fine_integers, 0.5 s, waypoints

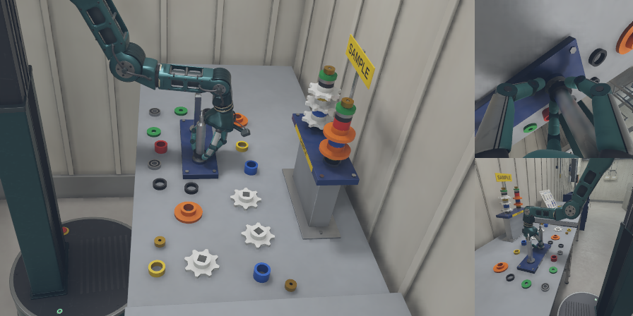R 428 -108 51, -41 -17 -90, -83 -35 44, 41, tips 0 -26 153, 25 15 153, -27 16 154. Base. Camera 158 -1297 995, 24 75 -62, 97 -24 9
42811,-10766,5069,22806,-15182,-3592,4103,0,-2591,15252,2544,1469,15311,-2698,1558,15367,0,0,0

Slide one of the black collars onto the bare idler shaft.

42823,-10766,4540,22844,-15203,-3520,2646,0,-2620,15250,2444,1419,15311,-2049,1158,15167,-1,0,-5
